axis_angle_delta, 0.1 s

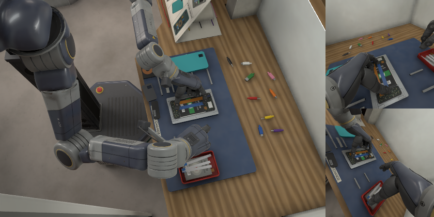R 402 -374 119, 0 0 -100, 77 64 0, 96, tips 15 -12 123, 24 105 124, 6 106 125, -10 41 65, -21 39 60. L 429 -211 37, 8 -47 -88, -99 -15 0, 59, tips 18 5 124, 16 -93 125, 6 -45 63, -10 -43 56, -22 -41 51. Base. Camera 342 -577 920, -2 37 -93, 100 -5 -4

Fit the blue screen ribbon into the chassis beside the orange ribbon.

right position: 0.1 -0.1 -0.1; rotation: 0.40 0.92 0.06 0.1; thumb: 0.0 0.0 0.0; index: 0.0 -0.1 0.0; middle: 0.0 0.0 0.0; ring: 0.0 0.0 0.0; little: 0.0 0.0 0.0
left position: -0.1 0.1 -1.1; rotation: 0.82 0.53 0.20 0.9; gripper: 4.4; thumb: -0.3 -1.8 0.2; index: -0.1 1.4 0.1; middle: 0.0 0.1 0.1; ring: 0.0 0.0 0.0; little: 0.1 0.1 0.1
base: 0.0 0.0 0.0
